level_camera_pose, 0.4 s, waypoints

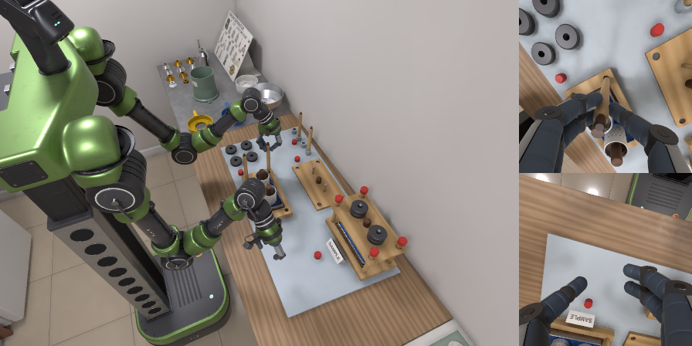R -2 894 446, 0 100 0, -66 0 75, 43, tips 0 -31 145, 12 30 147, -12 30 147. L 6 890 903, -4 100 1, 97 4 -26, 6, tips 0 11 145, 12 -12 146, -12 -12 146. Base. Camera 1085, -3 76 65, 100 4 0
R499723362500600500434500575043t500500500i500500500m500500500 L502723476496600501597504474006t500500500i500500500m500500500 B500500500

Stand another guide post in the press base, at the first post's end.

L501727476496600502597504474000t500494497i500504499m500504499 B500501500
